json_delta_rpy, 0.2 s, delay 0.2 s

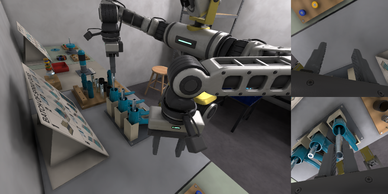R 414 -115 238, -3 1 -100, -38 -92 0, 13. L 469 290 184, 0 0 -100, 76 -65 0, 48. Base. Camera 672 426 497, -54 -63 -56, -80 60 8

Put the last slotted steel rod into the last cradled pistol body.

{"right": {"position": {"x": -0.2, "y": -0.2, "z": -16.3}, "grip": 0.06}}
